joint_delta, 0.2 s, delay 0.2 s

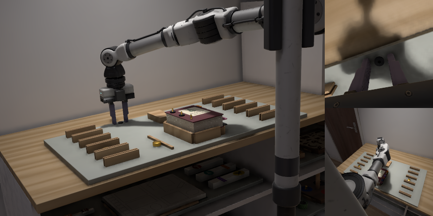R joints -23 86 -109 38 102 -76 47, 760 458 27, 0 0 -100, 23 -97 0, 32. Torso joints 690. Base. Camera -612 524 418, 95 -15 -26, -18 -98 -8

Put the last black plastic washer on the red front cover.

R500500500500500500500471 B500500500
